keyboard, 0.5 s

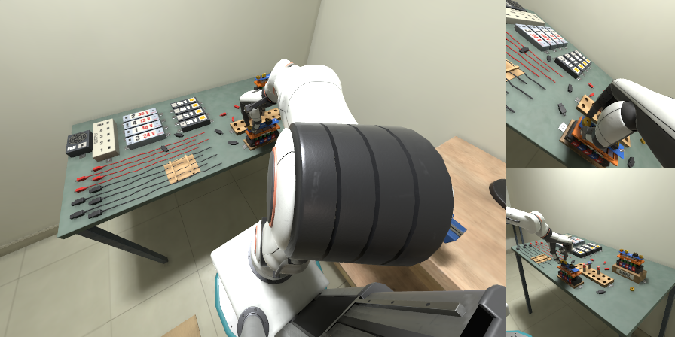R -11 473 581, -4 100 7, -55 -8 83, 11, tips 22 44 176, 22 88 178, 9 63 99, -14 59 88, -31 58 79. Base. Camera 589, 0 80 60, 100 0 0

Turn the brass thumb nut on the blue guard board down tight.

> x10 thumb -18 11 -1 index 19 -10 -1
